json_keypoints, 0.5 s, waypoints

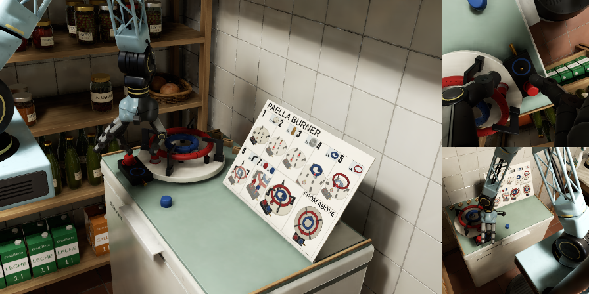R 502 209 981, 1 0 -100, -86 51 -1, 47, tips 0 -37 176, 30 125 157, 0 34 178, -30 124 157. Base. Camera 20 -906 1623, 51 73 -46, 83 -55 5
{"arm": {"points": [500.8, 208.7, 1101.4, 531.1, 192.0, 981.6, 473.2, 226.6, 981.1], "thumb": [0.0, -36.6, 175.9], "index": [30.3, 124.5, 156.9], "middle": [0.0, 34.1, 177.9], "ring": [-30.3, 124.4, 157.0]}, "base": [0.0, 0.0, 0.000]}

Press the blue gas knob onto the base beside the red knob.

{"arm": {"points": [508.5, 87.9, 1086.5, 538.7, 70.3, 966.8, 480.1, 104.7, 966.2], "thumb": [0.0, -36.9, 175.9], "index": [30.3, 124.6, 156.9], "middle": [0.0, 34.4, 177.7], "ring": [-30.3, 124.3, 157.1]}, "base": [0.1, 0.0, 0.000]}
